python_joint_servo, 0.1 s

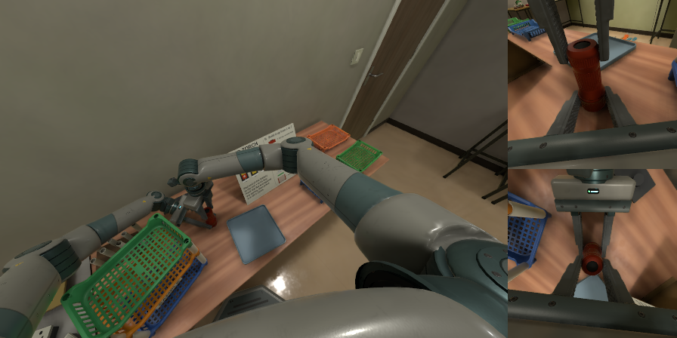R joints 68 5 -93 92 -112 86 29, 512 89 112, 0 0 -100, 86 -51 0, 41. L joints 46 33 -80 65 -50 67 -110, 513 90 19, -35 -81 -47, -92 39 0, 48. Torso joints 834. Base. Camera 132 -18 777, 64 -17 -75, -25 -97 0
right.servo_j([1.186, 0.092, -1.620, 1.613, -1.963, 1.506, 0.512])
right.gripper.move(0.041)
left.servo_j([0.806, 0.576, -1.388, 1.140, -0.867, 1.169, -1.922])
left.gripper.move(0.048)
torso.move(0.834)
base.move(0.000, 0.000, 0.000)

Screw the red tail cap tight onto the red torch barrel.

right.servo_j([1.124, 0.092, -1.542, 1.609, -2.019, 1.575, 1.056])
right.gripper.move(0.031)
left.servo_j([0.806, 0.578, -1.387, 1.142, -0.867, 1.169, -1.921])
left.gripper.move(0.038)
torso.move(0.833)
